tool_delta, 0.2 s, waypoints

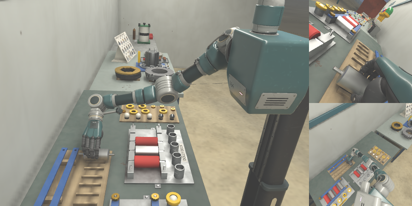R -211 652 865, 1 97 -26, 4 -26 -97, 44, tips 16 19 124, 21 78 125, 3 78 125, -13 78 121, -27 75 109. Base. Camera 693, 2 42 91, 100 -5 0

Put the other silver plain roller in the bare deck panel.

R503504473500500500485t502531491i500482496m501490498r500495499l500498500 B500500500
